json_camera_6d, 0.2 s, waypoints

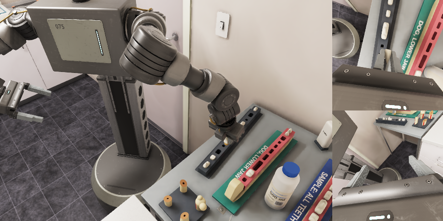R -427 -17 821, 87 26 43, 8 77 -64, 110. L 226 104 869, 27 53 81, 74 43 -52, 17. Base. Camera 764, -5 -75 -66
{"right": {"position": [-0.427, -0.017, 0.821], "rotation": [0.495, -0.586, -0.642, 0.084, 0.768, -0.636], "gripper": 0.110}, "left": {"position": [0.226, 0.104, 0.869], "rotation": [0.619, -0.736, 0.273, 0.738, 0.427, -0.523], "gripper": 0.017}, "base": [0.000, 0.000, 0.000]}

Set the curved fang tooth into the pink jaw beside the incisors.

{"right": {"position": [-0.425, -0.017, 0.821], "rotation": [0.496, -0.585, -0.642, 0.083, 0.768, -0.636], "gripper": 0.110}, "left": {"position": [0.283, 0.093, 0.868], "rotation": [0.637, -0.725, 0.260, 0.720, 0.440, -0.536], "gripper": 0.000}, "base": [0.000, 0.000, 0.000]}
